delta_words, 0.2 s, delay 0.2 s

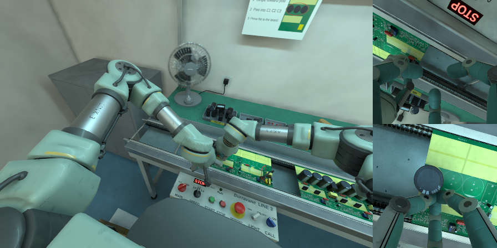R 184 565 401, 0 96 27, 81 16 -57, 0, tips 0 -4 146, 4 4 146, -6 3 146. L 97 520 333, 26 88 39, -75 44 -50, 36, tips 0 26 133, 23 -13 132, -22 -13 133. Base. Head 22 42. Camera 669, 2 68 73, 100 -3 0

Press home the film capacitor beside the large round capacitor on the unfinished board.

R left 1 up 34 away 6 tipnear 3 open 31t500519485i475485477m524487479 L right 0 close 1t500500500i500500500m500500500 B500500500 E500500
